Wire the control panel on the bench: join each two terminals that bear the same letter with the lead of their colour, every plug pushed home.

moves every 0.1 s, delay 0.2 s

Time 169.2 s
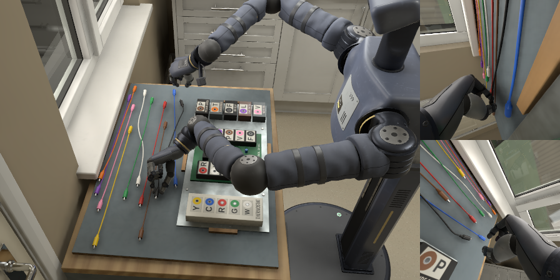C546 R474724535502593537400500507010t515529625i516565626m506544574r490540566l479539560e553660573 L462738426491557418599500489000t515463624i516443625m507455563r490458556l478458551e525682395

L500505501t502489497i502511497
L500503500t501496499i501504499
L500501500t500501500i500499500
Lt500502500i500498500
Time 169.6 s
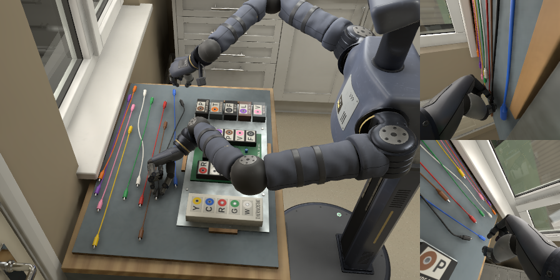C546 R474724535502593537400500507010t515529625i516565626m506544574r490540566l479539560e553660573 L462740427491557418599499489000t515463624i516442626m507455563r490458556l478458551e525684396

Lt500503500i499497500
Lt500504500i499496500
Li499496500m500501505r500500503l501502503
Lm500501504r500501504l500501503
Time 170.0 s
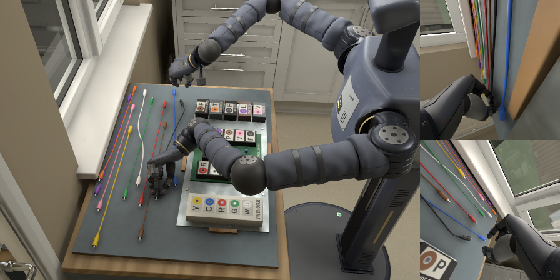C546 R474724535502593537400500507010t515529625i516565626m506544574r490540566l479539560e553660573 L462740427491557418599500489004t515466624i516440626m507455563r490458556l478458551e525684396

Lt500501500m499501507r500502507l500501504
Lt500501500r500500504
Lm500499504r500500504l501502504
Lm500500502
